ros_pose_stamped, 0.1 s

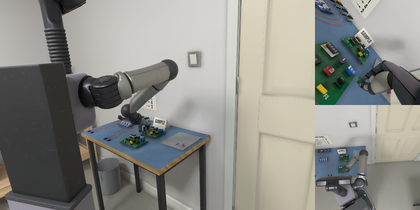R 409 -146 63, 3 -2 -100, 88 -47 3, 0, tips 13 30 104, 13 47 106, 5 38 53, -8 35 47. Base. Camera -525 -531 495, 92 29 -25, 28 -96 -7
pose: {position: {x: 0.4093, y: -0.1462, z: 0.0628}, orientation: {x: 0.858, y: 0.514, z: 0.007, w: 0.016}}
gripper: {position: 0.0000}
thumb: {thumb_x: 0.0126, thumb_y: 0.0300, thumb_z: 0.1044}
index: {index_x: 0.0134, index_y: 0.0469, index_z: 0.1057}
middle: {middle_x: 0.0054, middle_y: 0.0380, middle_z: 0.0528}
ring: {ring_x: -0.0082, ring_y: 0.0354, ring_z: 0.0470}
base: {forward: 0.0000, left: 0.0000, turn_left: 0.000}

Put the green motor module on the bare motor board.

pose: {position: {x: 0.4035, y: -0.1082, z: 0.0587}, orientation: {x: 0.865, y: 0.501, z: 0.008, w: 0.017}}
thumb: {thumb_x: 0.0137, thumb_y: 0.0401, thumb_z: 0.1017}
index: {index_x: 0.0147, index_y: 0.0376, index_z: 0.1025}
middle: {middle_x: 0.0054, middle_y: 0.0380, middle_z: 0.0527}
base: {forward: 0.0000, left: 0.0001, turn_left: 0.000}
